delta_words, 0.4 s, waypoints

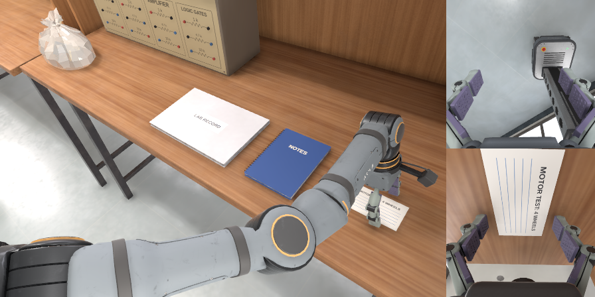R 279 707 448, 17 97 -15, 65 0 76, 93. L -832 495 449, 0 100 0, 100 0 7, 106. Camera 722, -10 71 69, 99 14 0

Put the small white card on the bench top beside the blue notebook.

R left 5 up 35 away 4 tipaway 0 open 13 L right 0 tipaway 0
